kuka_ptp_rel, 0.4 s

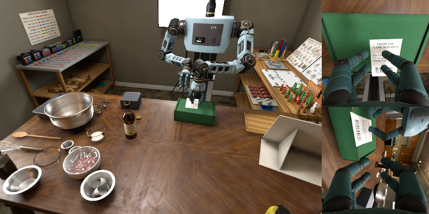R joints -28 26 -43 133 118 53 -115, 379 -103 1039, 94 3 -34, 34 1 94, 22, tips 18 -19 131, 19 19 131, -19 19 131, -19 -19 131. L joints 55 9 -65 78 52 -98 150, 481 4 1001, 0 0 -100, 3 -100 0, 26, tips 19 21 132, 19 -21 132, -19 -20 132, -19 21 132. Torso joints 857. Base. Camera 1423 59 1581, -79 -24 -56, -29 96 -1

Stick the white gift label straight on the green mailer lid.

R: PTP_REL {A1 7.22, A2 -9.78, A3 -2.32, A4 -9.52, A5 9.66, A6 5.45, A7 -8.21}
L: PTP_REL {A1 -0.02, A2 4.99, A3 0.10, A4 -1.73, A5 1.46, A6 3.21, A7 -5.38}
L: GRIP(23.6)
L: SET_thumb({thumb_x 0.1, thumb_y -0.9, thumb_z -1.0})
L: SET_index({index_x 0.0, index_y 1.1, index_z -0.1})
